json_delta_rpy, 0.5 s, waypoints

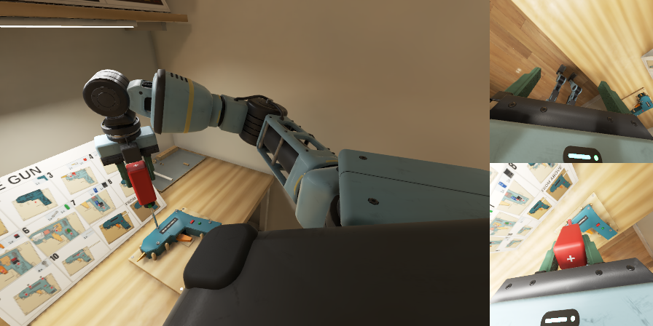R 523 -371 235, 6 -4 -100, -61 -79 0, 42. L 456 252 330, 0 0 -100, 41 -91 0, 110. Base. Head -70 34. Camera 147 -84 543, 28 -78 -55, -94 -34 0

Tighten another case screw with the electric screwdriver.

{"right": {"position": {"x": -0.2, "y": 0.5, "z": -6.7}, "rotation": {"roll": 0.1, "pitch": 0.0, "yaw": 0.0}, "grip": 0.29}, "left": {"position": {"x": -0.1, "y": 0.1, "z": -0.2}}}
